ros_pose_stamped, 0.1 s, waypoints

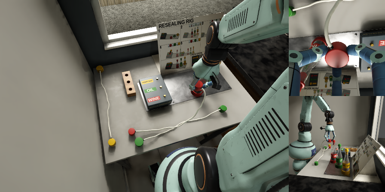R 311 -141 202, 2 -6 -100, 61 79 -4, 36, tips 0 -26 146, 23 14 146, -22 13 145. Base. Head -17 59. Camera 34 191 698, 49 -15 -86, -29 -96 0
pose: {position: {x: 0.3110, y: -0.1407, z: 0.2019}, orientation: {x: 0.323, y: 0.946, z: -0.026, w: 0.018}}
gripper: {position: 0.0364}
thumb: {thumb_x: 0.0000, thumb_y: -0.0260, thumb_z: 0.1464}
index: {index_x: 0.0231, index_y: 0.0141, index_z: 0.1464}
middle: {middle_x: -0.0222, middle_y: 0.0128, middle_z: 0.1454}
base: {forward: 0.0000, left: 0.0000, turn_left: 0.000}
head: {pan: -0.289, tilt: 1.029}

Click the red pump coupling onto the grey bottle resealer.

pose: {position: {x: 0.3212, y: -0.1323, z: 0.2008}, orientation: {x: 0.279, y: 0.960, z: -0.021, w: 0.017}}
gripper: {position: 0.0214}
thumb: {thumb_x: 0.0000, thumb_y: -0.0165, thumb_z: 0.1423}
index: {index_x: 0.0093, index_y: 0.0067, index_z: 0.1405}
middle: {middle_x: -0.0103, middle_y: 0.0066, middle_z: 0.1408}
base: {forward: -0.0007, left: 0.0000, turn_left: 0.000}
